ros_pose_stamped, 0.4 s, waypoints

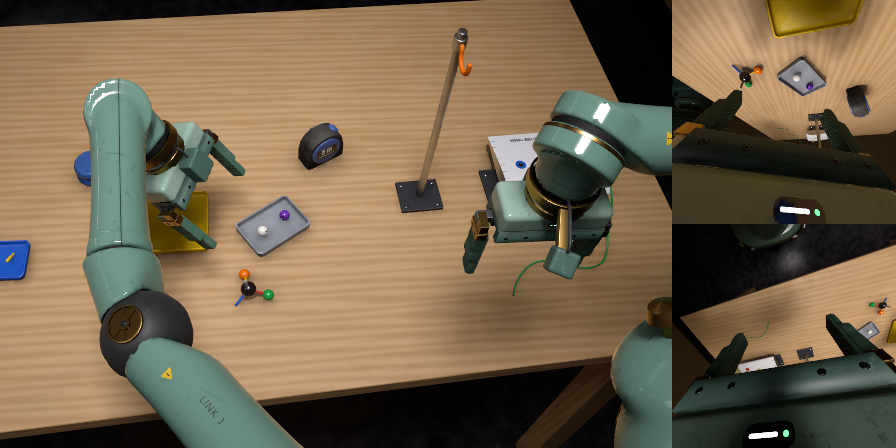R 411 27 272, 0 0 -100, 0 100 0, 110. L 609 376 116, -8 -53 -84, 93 -35 13, 110. Camera 18 312 962, 54 -9 -83, -8 -99 6
right_pose: {position: {x: 0.4107, y: 0.0268, z: 0.2723}, orientation: {x: 0.000, y: -1.000, z: 0.000, w: 0.001}}
right_gripper: {position: 0.1100}
left_pose: {position: {x: 0.6085, y: 0.3757, z: 0.1160}, orientation: {x: 0.799, y: 0.533, z: -0.187, w: 0.208}}
left_gripper: {position: 0.1100}

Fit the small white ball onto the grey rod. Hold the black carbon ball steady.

right_pose: {position: {x: 0.4110, y: 0.0270, z: 0.2725}, orientation: {x: 0.000, y: -1.000, z: 0.000, w: 0.001}}
left_pose: {position: {x: 0.6355, y: 0.3399, z: 0.1316}, orientation: {x: 0.795, y: 0.567, z: -0.171, w: 0.129}}
